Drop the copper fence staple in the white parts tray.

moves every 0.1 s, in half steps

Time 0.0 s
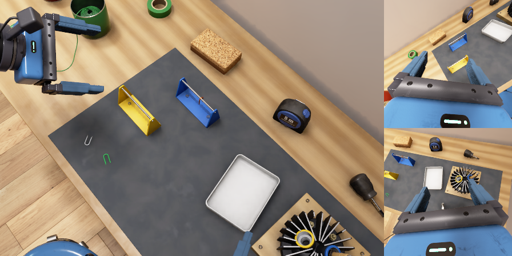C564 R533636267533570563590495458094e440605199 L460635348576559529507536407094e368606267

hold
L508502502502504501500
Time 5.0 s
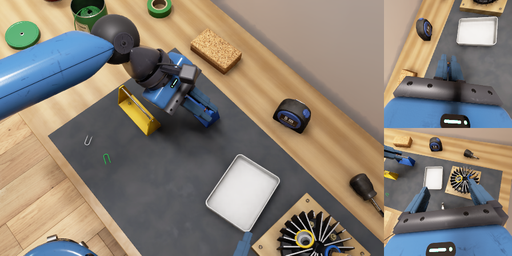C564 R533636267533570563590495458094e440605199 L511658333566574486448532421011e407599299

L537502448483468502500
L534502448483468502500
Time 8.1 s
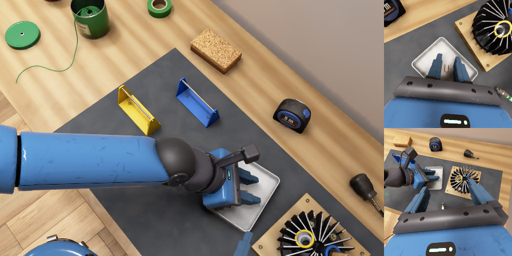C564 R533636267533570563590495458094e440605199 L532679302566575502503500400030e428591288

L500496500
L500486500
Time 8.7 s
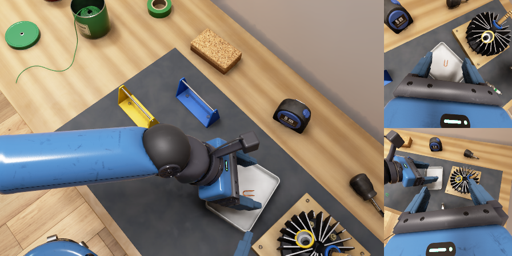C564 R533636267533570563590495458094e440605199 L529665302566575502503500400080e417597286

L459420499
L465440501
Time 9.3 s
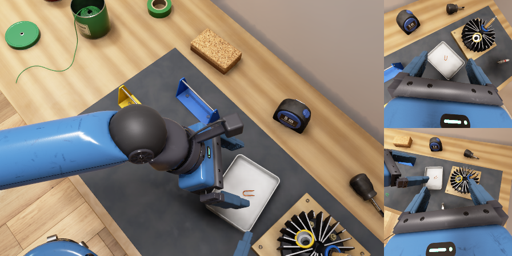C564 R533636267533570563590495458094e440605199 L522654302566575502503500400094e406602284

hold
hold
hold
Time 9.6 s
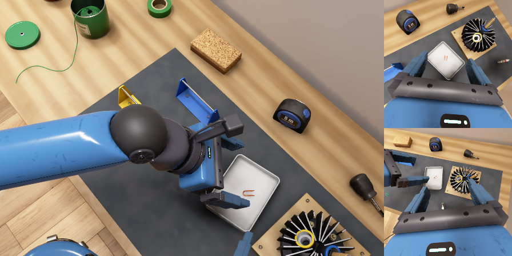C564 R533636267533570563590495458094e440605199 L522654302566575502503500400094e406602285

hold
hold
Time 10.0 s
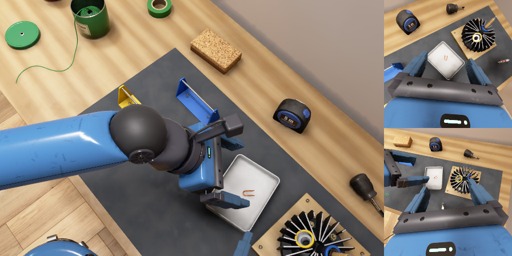C564 R533636267533570563590495458094e440605199 L522654302566575502503500400094e406602285

hold
hold
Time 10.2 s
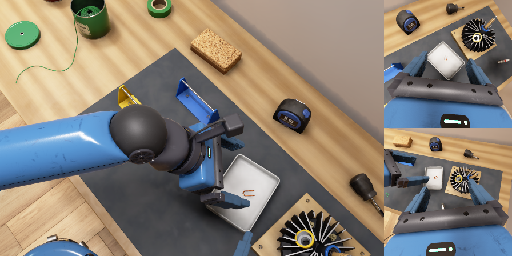C564 R533636267533570563590495458094e440605199 L522654302566575502503500400094e406602285

hold
hold
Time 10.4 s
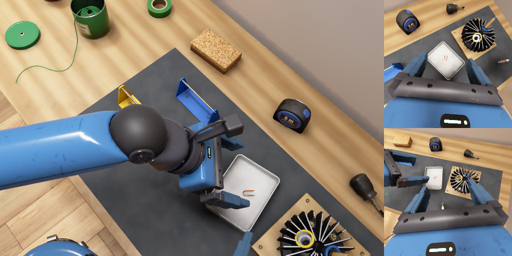C564 R533636267533570563590495458094e440605199 L522654302566575502503500400094e406602285

done
